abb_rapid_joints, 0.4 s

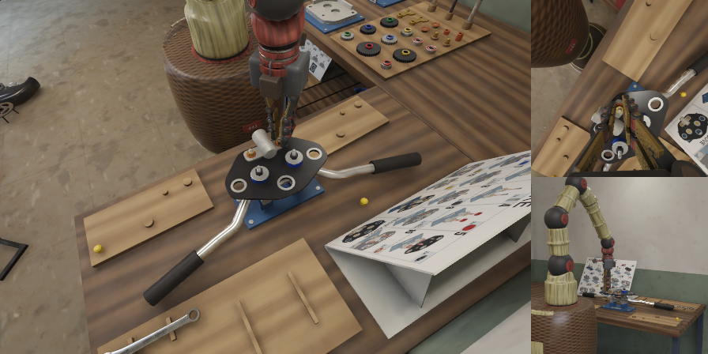R joints 2 -6 35 114 -1 37 48, 431 -14 989, -1 -1 -100, 76 65 -1, 13. Torso joints 245. Camera 807 -197 1422, -54 20 -82, 43 90 -7
MoveAbsJ [1.8,-6.3,35.2,114.4,-0.6,36.9,48.3], vmax, fine, tool0;
g_MoveTo 13.0;
Set_torso [244.9];

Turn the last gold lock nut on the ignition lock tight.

MoveAbsJ [1.6,-5.6,35.1,113.6,-0.1,36.8,92.1], vmax, fine, tool0;
g_MoveTo 8.1;
